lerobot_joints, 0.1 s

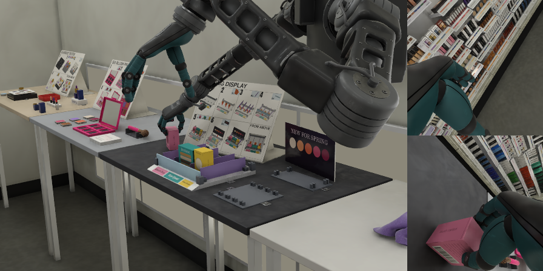R joints 38 70 -75 36 157 -21 -99, 446 -817 79, 7 -42 -91, 99 16 0, 36, tips 15 20 124, 24 71 125, 6 71 125, -10 40 61. L joints 32 61 -11 132 58 -98 42, 460 302 433, 0 0 -100, -100 0 0, 96, tips 15 12 123, 21 -106 124, 4 -106 125, -12 -107 122. Torso joints 531. Base. Camera 440 1359 617, -5 -97 -25, -100 7 -4
{"right_j1.pos": 37.6, "right_j2.pos": 69.8, "right_j3.pos": -75.3, "right_j4.pos": 35.9, "right_j5.pos": 156.9, "right_j6.pos": -21.5, "right_j7.pos": -98.9, "right_grip.pos": 38, "right_thumb_x.pos": 15.3, "right_thumb_y.pos": 19.9, "right_thumb_z.pos": 124.4, "right_index_x.pos": 23.6, "right_index_y.pos": 71.3, "right_index_z.pos": 125.3, "right_middle_x.pos": 6.1, "right_middle_y.pos": 71.4, "right_middle_z.pos": 125.2, "right_ring_x.pos": -9.9, "right_ring_y.pos": 40.5, "right_ring_z.pos": 61.4, "left_j1.pos": 32.5, "left_j2.pos": 61.4, "left_j3.pos": -11.4, "left_j4.pos": 132.1, "left_j5.pos": 58.2, "left_j6.pos": -97.7, "left_j7.pos": 41.7, "left_grip.pos": 100, "left_thumb_x.pos": 15.1, "left_thumb_y.pos": 12.0, "left_thumb_z.pos": 123.1, "left_index_x.pos": 21.1, "left_index_y.pos": -105.7, "left_index_z.pos": 124.2, "left_middle_x.pos": 4.0, "left_middle_y.pos": -106.2, "left_middle_z.pos": 125.3, "left_ring_x.pos": -12.5, "left_ring_y.pos": -106.9, "left_ring_z.pos": 121.5, "t1.pos": 530.8, "forward.pos": 0.0, "left.pos": 0.0, "turn_left.pos": 0.0}

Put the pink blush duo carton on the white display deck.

{"right_j1.pos": 37.3, "right_j2.pos": 73.3, "right_j3.pos": -73.8, "right_j4.pos": 41.1, "right_j5.pos": 151.2, "right_j6.pos": -20.5, "right_j7.pos": -93.1, "right_grip.pos": 22, "right_thumb_x.pos": 16.2, "right_thumb_y.pos": 36.9, "right_thumb_z.pos": 120.7, "right_index_x.pos": 22.8, "right_index_y.pos": 61.5, "right_index_z.pos": 123.3, "right_middle_x.pos": 5.5, "right_middle_y.pos": 61.7, "right_middle_z.pos": 122.3, "right_ring_x.pos": -9.9, "right_ring_y.pos": 40.5, "right_ring_z.pos": 59.7, "left_j1.pos": 32.7, "left_j2.pos": 61.4, "left_j3.pos": -11.4, "left_j4.pos": 132.1, "left_j5.pos": 58.3, "left_j6.pos": -97.8, "left_j7.pos": 41.7, "left_grip.pos": 100, "left_thumb_x.pos": 15.1, "left_thumb_y.pos": 12.0, "left_thumb_z.pos": 123.1, "left_index_x.pos": 21.1, "left_index_y.pos": -105.7, "left_index_z.pos": 124.2, "left_middle_x.pos": 4.0, "left_middle_y.pos": -106.2, "left_middle_z.pos": 125.3, "left_ring_x.pos": -12.5, "left_ring_y.pos": -106.9, "left_ring_z.pos": 121.5, "t1.pos": 530.2, "forward.pos": 0.0, "left.pos": 0.0, "turn_left.pos": 0.0}
